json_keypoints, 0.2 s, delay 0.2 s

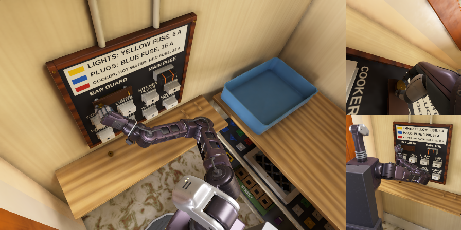R 573 -100 1195, 97 -25 0, 21 79 57, 10, tips 12 24 104, 12 56 105, 5 37 56, -8 33 51, -18 33 46. Base. Camera 95 136 1906, 31 -46 -83, -76 -65 8
{"arm": {"points": [456.7, -69.4, 1195.1, 569.7, -111.7, 1186.8, 575.9, -88.2, 1203.7], "thumb": [12.5, 23.9, 104.1], "index": [12.4, 55.6, 105.5], "middle": [5.4, 36.6, 56.1], "ring": [-7.9, 33.4, 50.8], "little": [-17.6, 33.3, 45.9]}, "base": [0.0, 0.0, 0.000]}

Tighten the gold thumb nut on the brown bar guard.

{"arm": {"points": [458.0, -69.9, 1194.6, 572.2, -107.7, 1188.1, 576.0, -93.2, 1201.3], "thumb": [16.8, 57.0, 87.6], "index": [20.5, 19.4, 85.9], "middle": [5.4, 37.7, 52.6], "ring": [-7.9, 34.4, 47.7], "little": [-17.8, 34.5, 42.9]}, "base": [0.0, 0.0, 0.001]}
